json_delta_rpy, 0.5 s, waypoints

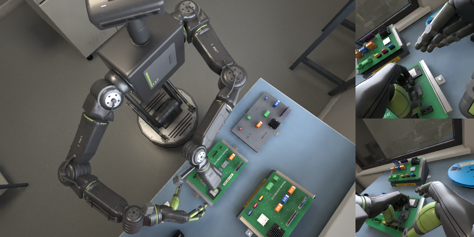R 497 -282 104, -2 85 -53, 100 3 1, 96, tips 15 -12 123, 21 106 124, 4 106 125, -13 107 122, -28 104 102. L 512 -212 28, 1 -14 -99, -100 0 -1, 5, tips 18 -33 101, 19 -62 105, 6 -43 71, -10 -40 63, -21 -39 57. Base. Camera 433 -226 842, -23 17 -96, 74 67 -6

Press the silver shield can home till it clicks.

{"right": {"position": {"x": 1.2, "y": -0.5, "z": -0.8}, "rotation": {"roll": 0.0, "pitch": 0.1, "yaw": 0.0}}, "left": {"position": {"x": -2.7, "y": -0.7, "z": -5.2}, "rotation": {"roll": 0.4, "pitch": 0.5, "yaw": -0.1}, "grip": 0.00, "thumb": {"thumb_x": 0.2, "thumb_y": -5.1, "thumb_z": 2.2}, "index": {"index_x": 1.1, "index_y": 12.5, "index_z": -1.5}, "middle": {"middle_x": 0.0, "middle_y": 0.0, "middle_z": -5.8}, "ring": {"ring_x": 0.0, "ring_y": 0.0, "ring_z": -4.6}, "little": {"little_x": 0.8, "little_y": -1.0, "little_z": -3.0}}, "base": {"forward": 0.1, "left": -0.1, "turn_left": 0.0}}
